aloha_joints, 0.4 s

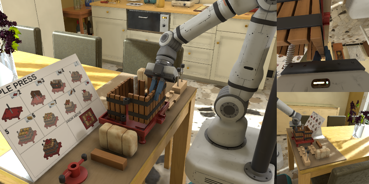R joints -1 -14 141 49 63 -116, 318 154 172, 0 67 -74, -100 0 0, 12. Torso joints 335. Camera -9 914 625, 40 -79 -46, -89 -46 0
[-0.016, -0.243, 2.464, 0.855, 1.095, -2.028, 0.11, 0.335]

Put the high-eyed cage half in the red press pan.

[-0.024, -0.226, 2.451, 0.841, 1.072, -2.024, 0.00, 0.335]
